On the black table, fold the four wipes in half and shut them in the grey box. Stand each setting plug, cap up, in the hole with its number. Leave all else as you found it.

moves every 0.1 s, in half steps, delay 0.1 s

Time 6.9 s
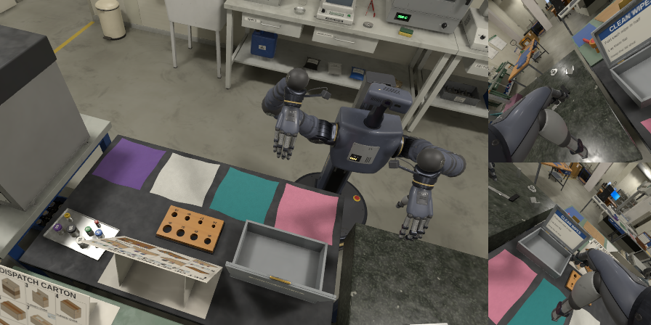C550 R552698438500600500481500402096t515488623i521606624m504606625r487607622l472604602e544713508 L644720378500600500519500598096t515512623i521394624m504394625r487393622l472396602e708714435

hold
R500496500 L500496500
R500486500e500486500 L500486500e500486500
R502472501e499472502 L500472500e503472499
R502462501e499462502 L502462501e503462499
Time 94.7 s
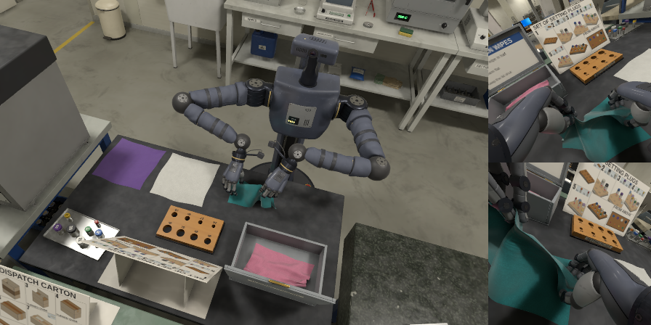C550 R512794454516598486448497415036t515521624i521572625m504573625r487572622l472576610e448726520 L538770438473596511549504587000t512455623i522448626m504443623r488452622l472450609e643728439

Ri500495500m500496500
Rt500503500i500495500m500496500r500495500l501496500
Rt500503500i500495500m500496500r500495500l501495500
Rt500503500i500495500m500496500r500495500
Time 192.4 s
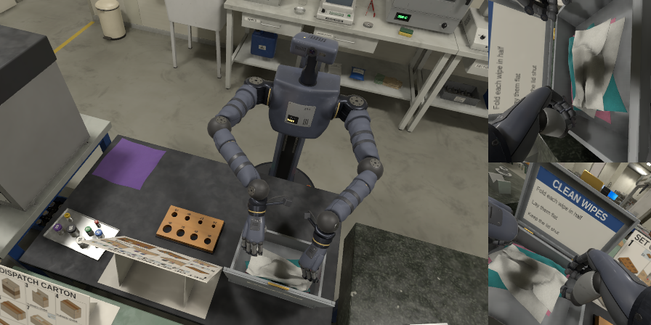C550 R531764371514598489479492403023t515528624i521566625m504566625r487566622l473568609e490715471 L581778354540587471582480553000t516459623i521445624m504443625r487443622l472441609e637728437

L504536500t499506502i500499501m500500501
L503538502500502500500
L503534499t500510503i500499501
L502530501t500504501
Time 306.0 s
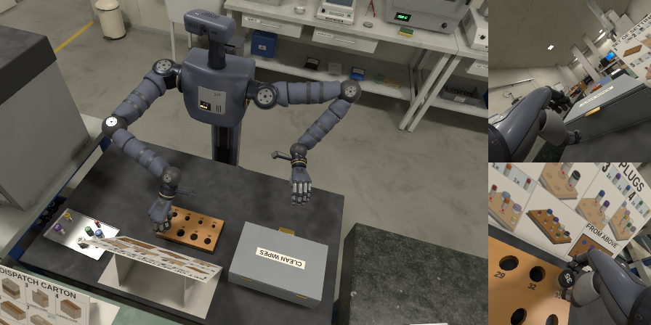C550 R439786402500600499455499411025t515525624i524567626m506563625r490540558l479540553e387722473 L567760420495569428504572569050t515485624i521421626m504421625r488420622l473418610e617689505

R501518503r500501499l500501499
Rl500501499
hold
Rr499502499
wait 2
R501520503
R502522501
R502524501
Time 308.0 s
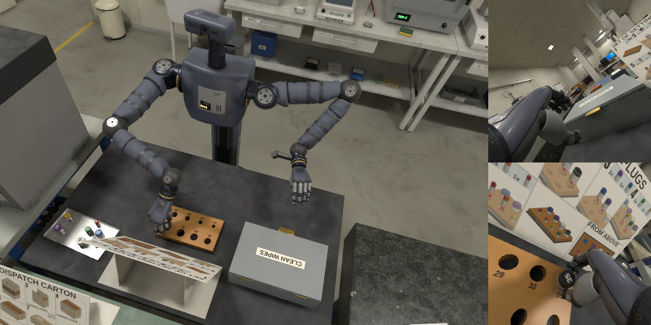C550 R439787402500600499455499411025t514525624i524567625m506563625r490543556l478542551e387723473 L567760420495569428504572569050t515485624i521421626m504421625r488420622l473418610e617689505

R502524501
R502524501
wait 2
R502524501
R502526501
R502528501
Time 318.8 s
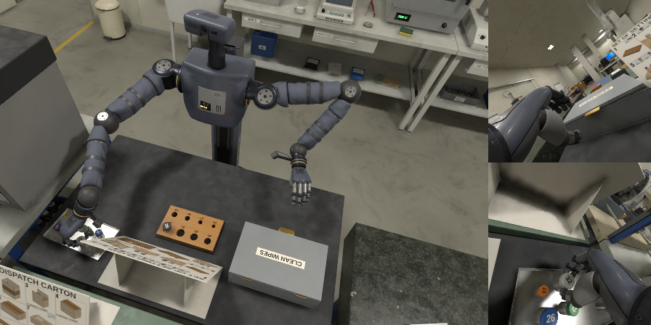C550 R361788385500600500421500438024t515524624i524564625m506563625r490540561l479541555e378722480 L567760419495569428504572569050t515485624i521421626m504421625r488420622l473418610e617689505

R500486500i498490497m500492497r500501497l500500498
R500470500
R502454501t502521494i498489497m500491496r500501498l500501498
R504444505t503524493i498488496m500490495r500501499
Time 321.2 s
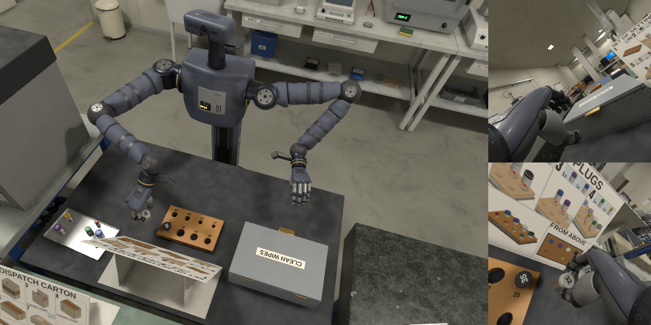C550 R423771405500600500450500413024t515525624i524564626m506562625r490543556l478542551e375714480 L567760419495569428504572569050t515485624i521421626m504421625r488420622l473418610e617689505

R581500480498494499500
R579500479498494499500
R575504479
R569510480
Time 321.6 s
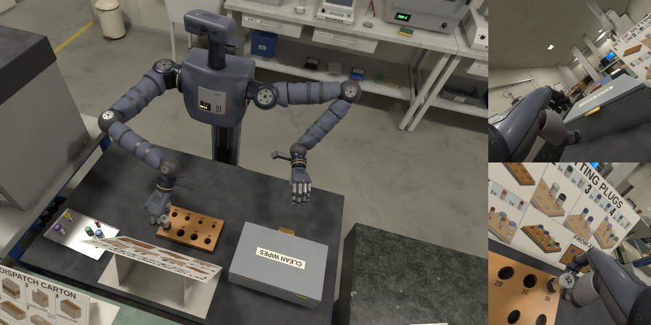C550 R441771400500600500455500411024t515525624i524564626m506562625r490543556l478542551e388714472 L567760419495569428504572569050t515485624i521421626m504421625r488420622l473418610e617689505

R553518485i498486495m500489496
R532526489
R512530495
R502530501
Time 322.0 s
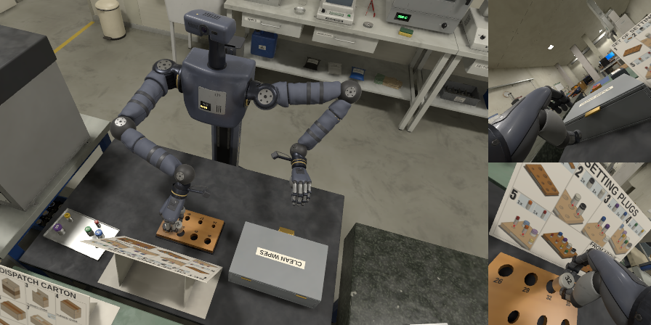C550 R453776397500600500455500411024t515525624i525564626m507563626r490543556l478542551e399717467 L567760419495569428504572569050t515485624i521421626m504421625r488420622l473418610e617689505

R499518502
R500504500
hold
hold
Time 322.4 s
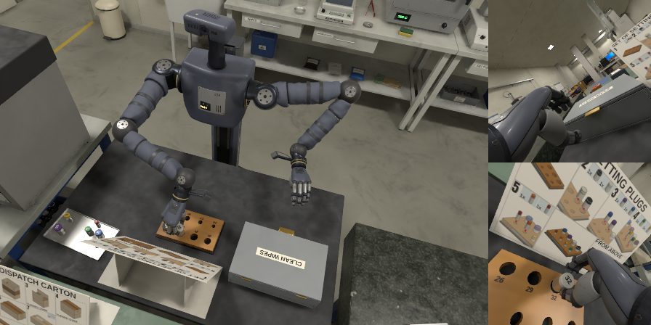C550 R453780397500600500455500411024t515525624i525564626m507563626r490543556l478542551e400719467 L567760419495569428504572569050t515485624i521421626m504421625r488420622l473418610e617689505

hold
R498500503t503529490i497485494m499488494
R499502506499500497500t504530489i497483494m499487494
R500504504t504531489
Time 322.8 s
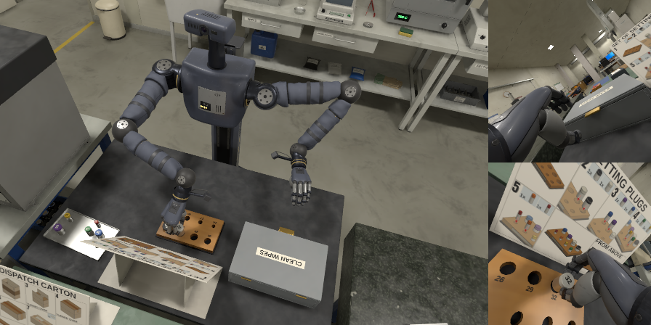C550 R453780397500600500455500411023t515525624i525564625m506562625r490543556l478542551e399719467 L567760419495569428504572569050t515485624i521421626m504421625r488420622l473418610e617689505

R499504502
R497506501
R500506500
R500506500
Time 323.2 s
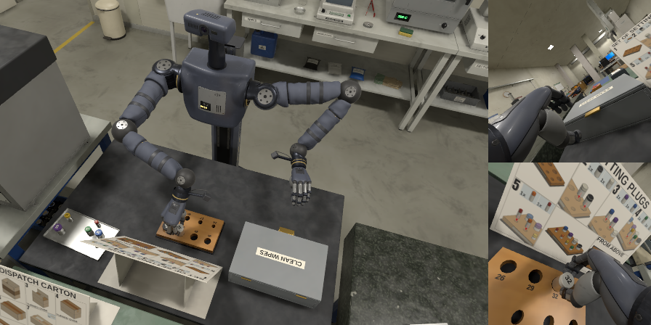C550 R453782397501600499455500411023t515525624i525564626m506562625r490543556l478542551e399720467 L567760419495569428504572569050t515485624i521421626m504421625r488420622l473418610e617689505

R500506500
hold
R500506500
hold
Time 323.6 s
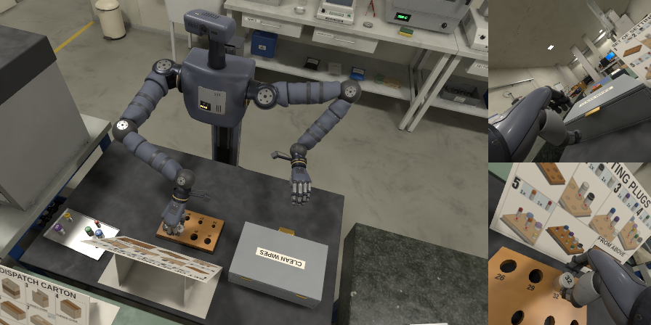C550 R453783397501600499455500411023t515525624i525563626m506562625r490543556l478542551e399721467 L567760420495569428504572569050t515485624i521421626m504421625r488420622l473418610e618689505

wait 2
R499504502
R499508502i496482493
R499510502
R500514500
R500516500
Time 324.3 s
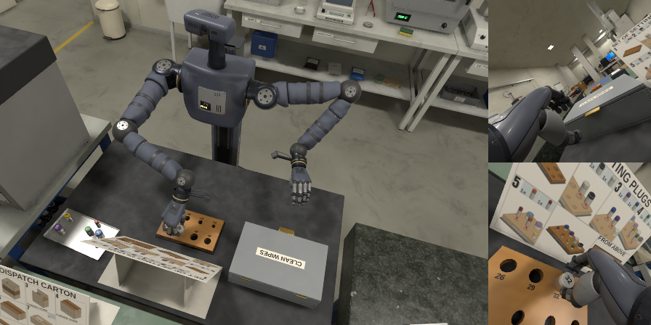C550 R453783397501600499455500411023t515525624i525563625m506562625r490543556l478542551e399721467 L567760420495569428504572569050t515485624i521421626m504421625r488420622l473418610e618689505

R500518500
R499518502
R501518503
R499516502
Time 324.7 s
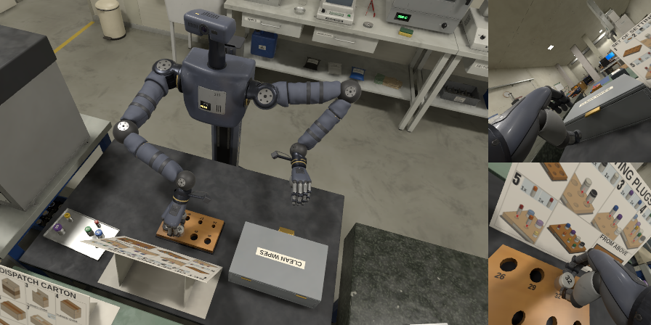C550 R453785397501600499455500411023t515525624i525563625m506562625r490543556l478542551e399722467 L567760420495569428504572569050t515485624i521421626m504421625r488420622l473418610e617689505

R499514502
R499512502
hold
Rt505531489
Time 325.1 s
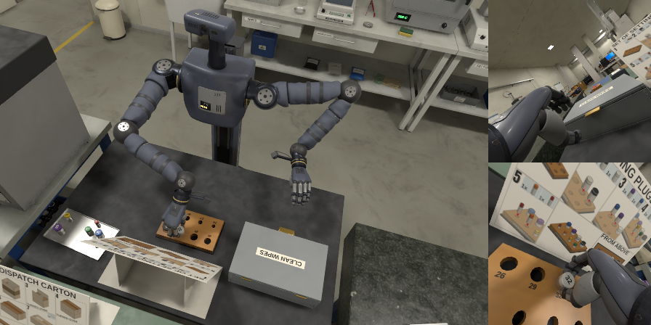C550 R453786397501600499455500411023t515525624i525563625m506562625r490543556l478542551e399723467 L567760420495569428504572569050t515485624i521421626m504421625r488420622l473418610e617690505

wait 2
R499512502e501514503
R499516502
R499518502
R500516500
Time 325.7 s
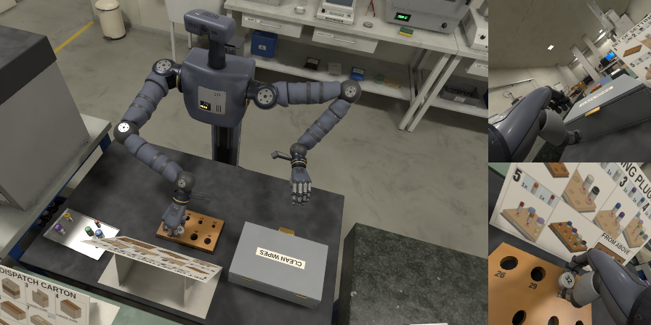C550 R453787397501600499455500411023t515525624i525563625m506562625r490543556l478542551e399724468 L567760420495569428504572569050t515485624i521421626m504421625r488420622l473418610e618689505

R499518502
R499520502
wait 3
R499522502
R499524502
Rt503531489i496485495m499486494
R499526502
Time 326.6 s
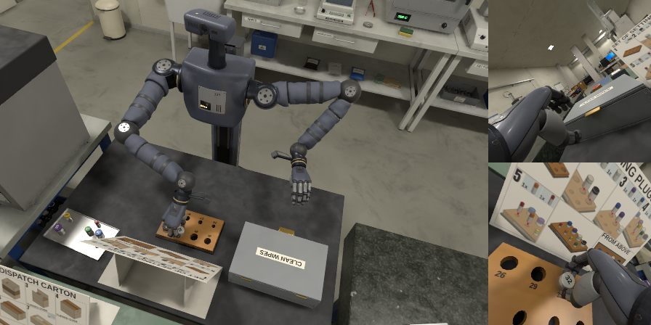C550 R454787397501600498455499411023t514525624i525563625m506562625r490543556l478542551e399724468 L567760420495569428504572569050t515485624i521421626m504421625r488420622l473418610e617689505

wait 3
R497518501
R497510501
R497502501
R497496501 L498500496
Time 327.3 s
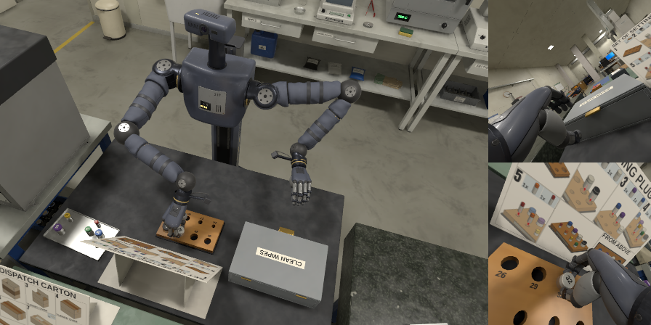C550 R454787397501600499455500411023t514525624i524564625m505562625r490543556l478542551e400724468 L567760420495569428504572569050t515485624i521421626m504421625r488420622l473418610e618690505

R497494501
R497494501
R497494501
R497494501
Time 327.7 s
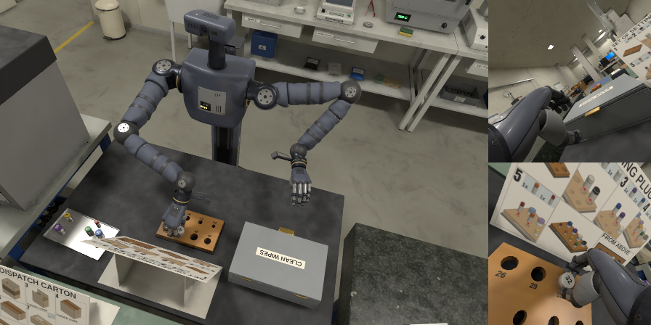C550 R453787397501600499455500411023t514525624i524564626m505562625r490543556l478542551e399724468 L567760419495570428504572569050t515485624i521421626m504421625r488420622l473418610e618690505

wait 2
R497496501
R498500499t502523493i498487496m500489495
Rt501508499i499496499m500496499
Rt500499500i500501500m500501500
Rt500498500i500502500m500502500
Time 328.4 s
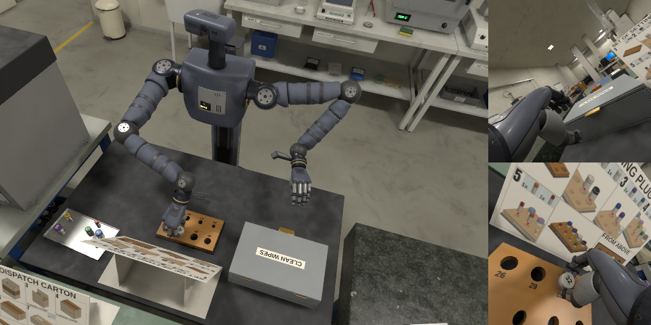C550 R453787397501600499455500411024t514524624i525564626m505562625r490543556l478542551e399724468 L567760419495569428504572569050t515485624i521421626m504421625r488420622l473418610e618690505

R500500500t500498500i500504500m500504500 L502500501
Rt500497500i500504500m500504500
Rt500493500i499509500m500510500r500498503l500499504
Rt500495500m501509500r500499503l500499503
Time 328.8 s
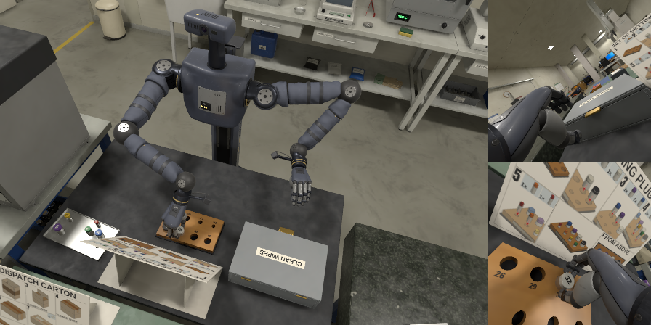C550 R453786397501600499455500411031t514521625i525568626m505566626r490543556l478542551e399724468 L567760419495569428504572569050t515485624i521421626m504421625r488420622l473418610e617689505

Rt500499500r500498506l501498506
Ri500501500r500499503l501499503
Rr500500502l500500503
Rr500500502l500500502
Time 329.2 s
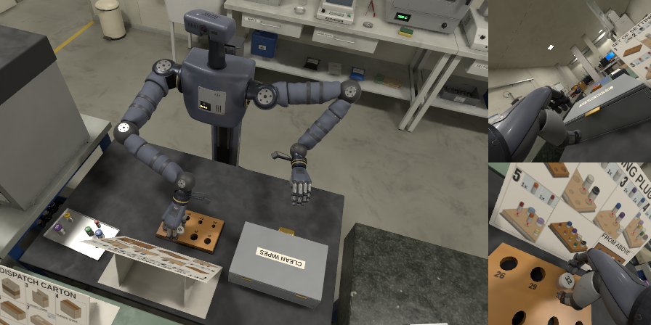C550 R453786397501600499455500411042t514518624i524575626m506575626r490541562l478539556e399724468 L567760419495569428504572569050t515485624i521421626m504421625r488420622l473418610e617689505

Rl501499502
Rr500500502l501500501
Rr500500502l501500501
R500498500
R500486500
R499472502501500503500t500499500i500501500m500501500r500499501
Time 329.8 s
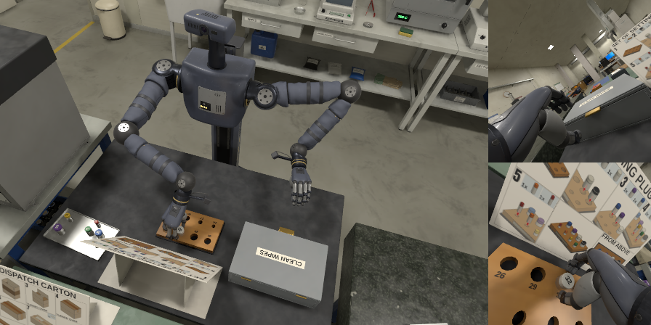C550 R453786397501600499455500411042t515518625i524575626m506575626r490541565l479539559e399724468 L567760419495569428504572569050t515485624i521421626m504421625r488420622l473418610e617689505

R495468501
R491472504i500502500m500502500
R474480508
R458490512
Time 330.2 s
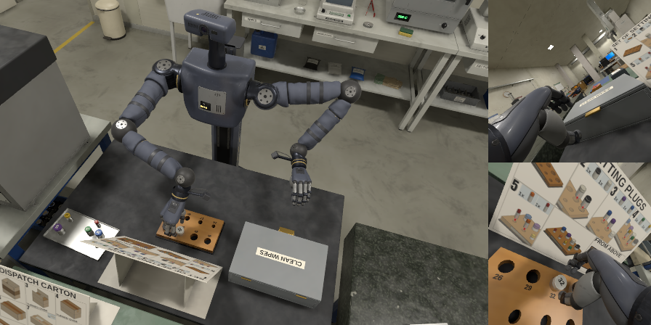C550 R452780398500600499455500411044t514517624i524576626m506576626r490540566l479539559e398720467 L567760419495569428504572569050t515485624i521421626m504421625r488420622l473418610e617689505

R449500516 L497500501
R451506516
R466514510
R483522506
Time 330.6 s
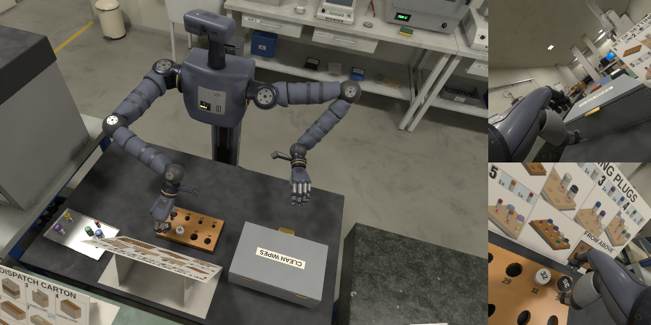C550 R441780401500600499455500411045t514517624i524577626m506577626r490540566l479539559e389719471 L567760419495569428504572569050t515485624i521421626m504421625r488420622l473418610e618690505

R492530502
R498530499
R500518500
R500506500
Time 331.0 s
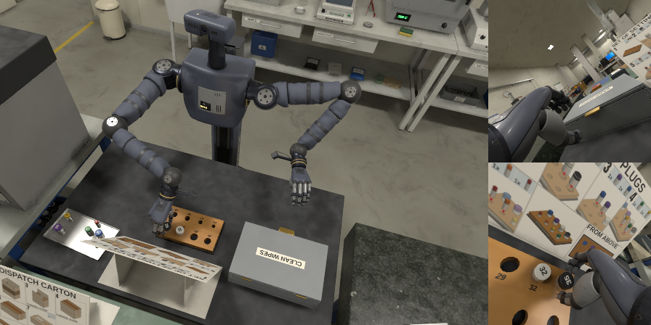C550 R440786401500600500455500411045t514517624i524577626m506577626r490540566l479539559e388722473 L567760419495569428504572569050t515485624i521421626m504421625r488420622l473418610e618690505

hold
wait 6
Rt501504500i500495500m500496500
Rt501506500i500494500m500494500
Ri500494500
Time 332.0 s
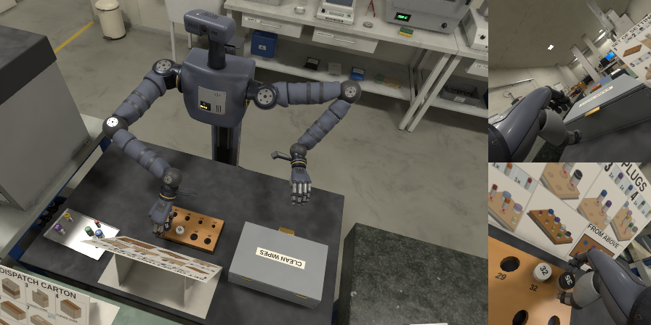C550 R440786401500600500455500411041t515519625i524574626m506575626r490540566l479539559e388722473 L567760419495569428504572569050t515485624i521421626m504421625r488420622l473418610e618690505

Rt500505500i500493500m500494500
Rt500499500i500493500m500494500
Ri500493500m500494500
Ri500498499m500494499
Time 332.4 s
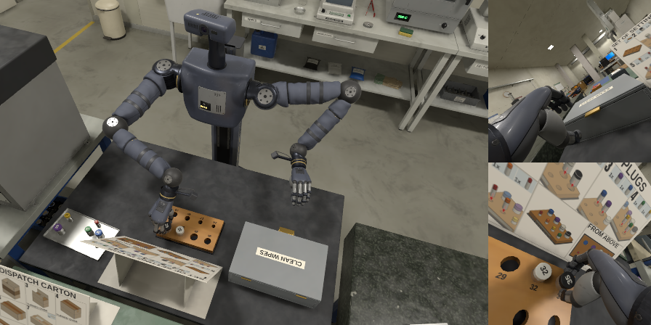C550 R440786401500600500455500411031t515521625i524567626m506567626r490540566l479539559e388722473 L567760419495569428504572569050t515485624i521421626m504421625r488420622l473418610e618690505

Rm500494500
R501500503t500508499i499494499m500498499
Rt501519496i498488498m500493497r500500498l500500498
Rt502528492i498483495m500488494r500500497
